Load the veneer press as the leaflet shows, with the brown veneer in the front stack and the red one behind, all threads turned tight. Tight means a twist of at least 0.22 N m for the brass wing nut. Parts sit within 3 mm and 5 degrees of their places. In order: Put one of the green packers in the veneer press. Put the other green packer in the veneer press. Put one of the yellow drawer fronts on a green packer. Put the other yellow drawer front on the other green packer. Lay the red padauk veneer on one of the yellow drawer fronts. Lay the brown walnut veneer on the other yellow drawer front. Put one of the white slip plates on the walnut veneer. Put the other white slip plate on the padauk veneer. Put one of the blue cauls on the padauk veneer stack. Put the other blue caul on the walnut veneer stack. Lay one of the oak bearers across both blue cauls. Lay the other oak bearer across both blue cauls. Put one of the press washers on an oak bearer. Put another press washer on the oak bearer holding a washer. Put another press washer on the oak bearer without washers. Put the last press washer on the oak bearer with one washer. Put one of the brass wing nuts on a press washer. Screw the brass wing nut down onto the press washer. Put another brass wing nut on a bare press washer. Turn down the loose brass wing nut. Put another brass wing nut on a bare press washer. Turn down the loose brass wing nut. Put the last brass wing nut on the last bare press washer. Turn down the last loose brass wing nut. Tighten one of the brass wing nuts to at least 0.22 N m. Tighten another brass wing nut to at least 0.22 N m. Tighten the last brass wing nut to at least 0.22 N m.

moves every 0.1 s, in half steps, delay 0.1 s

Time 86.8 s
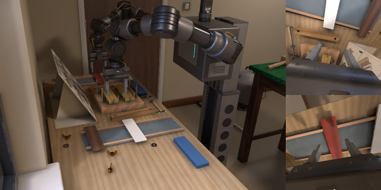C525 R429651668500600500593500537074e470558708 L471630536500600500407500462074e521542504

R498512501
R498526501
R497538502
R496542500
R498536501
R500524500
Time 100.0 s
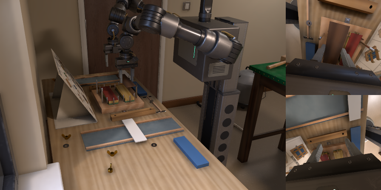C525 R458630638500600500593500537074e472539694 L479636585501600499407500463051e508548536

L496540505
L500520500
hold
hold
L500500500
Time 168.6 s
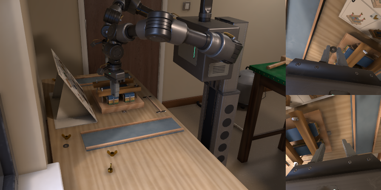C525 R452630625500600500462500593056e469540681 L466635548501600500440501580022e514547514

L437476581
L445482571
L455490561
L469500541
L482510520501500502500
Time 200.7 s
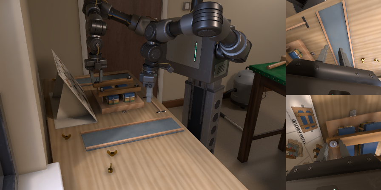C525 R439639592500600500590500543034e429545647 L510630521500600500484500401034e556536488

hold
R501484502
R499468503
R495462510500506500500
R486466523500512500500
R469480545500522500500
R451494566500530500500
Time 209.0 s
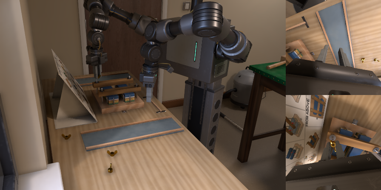C525 R440632591500600500562500579016e431540648 L510630521500600500484500401034e556536488

R491506505
R493506504
R497508502
R500510500
R502512499
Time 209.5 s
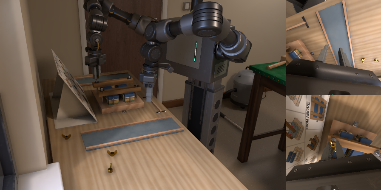C525 R439634592500600500562500579016e430541648 L510630521500600500484500401034e556536488

R500512500
R500512500
R500508500500520500500
R500504500500564500500
R500500500500600500500e501500497
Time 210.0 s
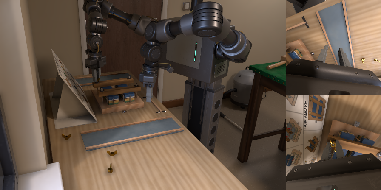C525 R439637592500600500570500572016e429543648 L510630521500600500484500401034e556536488

R500500500500614500500
R501500502500616500500
R501500502500616500500e498504501
R503500501500614500500
R503500501500614500500
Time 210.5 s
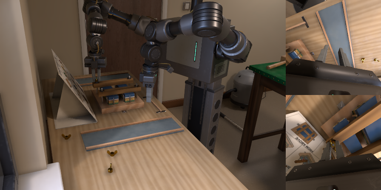C525 R439637592500600500597500477016e429544648 L510630521500600500484500401034e556536488

R503500501500600500500e500502500
R503500501500568500500
R504500500500542500500e497510502
R504500500499532498500e480558510
R504500500499522498500e473590510
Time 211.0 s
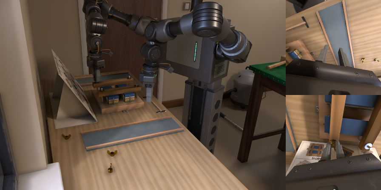C525 R439637592499600500562501421015e427549649 L510630521500600500484500401034e556536488

R500500500500496500500e505486497
Re517444494
hold
hold
hold
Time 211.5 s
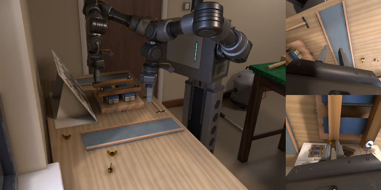C525 R439637592499600500560501420015e428547649 L510630521500600500484500401034e556536488

hold
R500498500500498500529
hold
hold
hold
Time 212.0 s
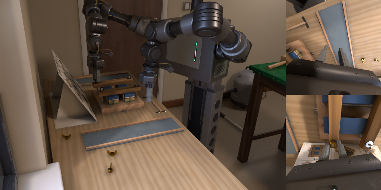C525 R439637592499600500561501421039e428547648 L510630521500600500484500401034e556536488

R503500501
R514492503
R525482503e489530509
R523484502e479566508
Re483554503
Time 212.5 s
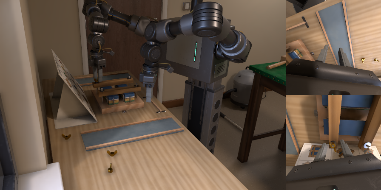C525 R442634593499600500561500421044e426553649 L510630521500600500484500401034e556536488

R499502503
hold
hold
R502498499
R500498500
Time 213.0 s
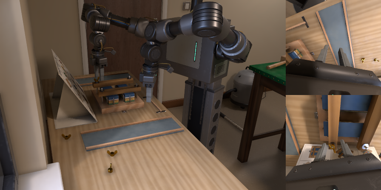C525 R443635593499600500561501421044e426555649 L510630521500600500484500401034e556536488

R500490500500498500500
R498480501500494500500e508474505
R498480501500474500500e512456509
R498488504500450500500e516452507
R494496506500428500500e519450507
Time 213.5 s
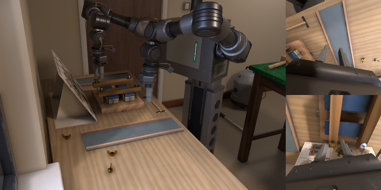C525 R442631593499600500571500429044e428548651 L510630521500600500484500401034e556536488

R491500508499412498500e515464509
R491500508499406498500e508484509
R493500507500406500500
R493500507500414500500
R494502506500428500500
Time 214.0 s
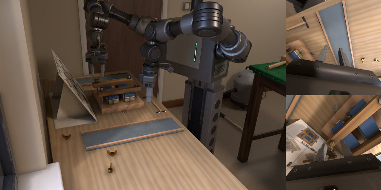C525 R440631595500600500600500502044e430544653 L510630521500600500484500401034e556536488

R496510505500454500500
R498520501500478500500
R500518500
hold
hold
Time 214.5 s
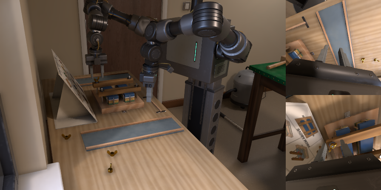C525 R439634596501600500595499530044e429546653 L510630521500600500484500401034e556536488

hold
R509500523501486502500
R518500541500474500500
R531500535500468500500e505496527
R540500515500468500500
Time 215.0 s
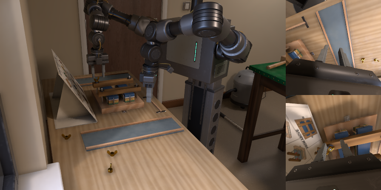C525 R442634601501600500591500541044e429546658 L510630521500600500484500401034e556536488

R544500487500468500500
R537500465500468500500
R520500452500466500500
R501500452500466500500
R474500466500468500500
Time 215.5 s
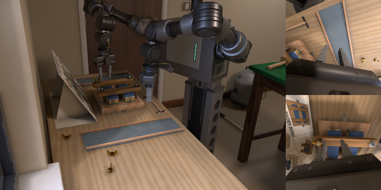C525 R450635595500600500575500567044e429544647 L510630521500600500484500401034e556536488

R456500482499468498500
R444500504499468498500e499504524
R442500524498468501500
R453500541499468503500
R469500552501468502500
